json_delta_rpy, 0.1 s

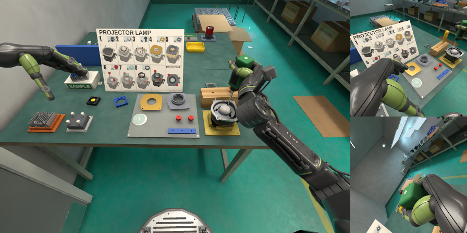R 570 -214 271, 90 44 1, 44 -90 -1, 10, tips 15 30 123, 21 58 124, 5 51 124, -13 55 121, -27 74 109. L 440 293 287, -21 -54 -82, -93 36 1, 96, tips 15 12 123, 21 -106 124, 4 -106 125, -13 -107 122, -28 -104 102. Base. Head -1 51. Camera 97 1 554, 63 -1 -78, -2 -100 0

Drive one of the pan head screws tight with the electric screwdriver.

{"right": {"grip": 0.00}}
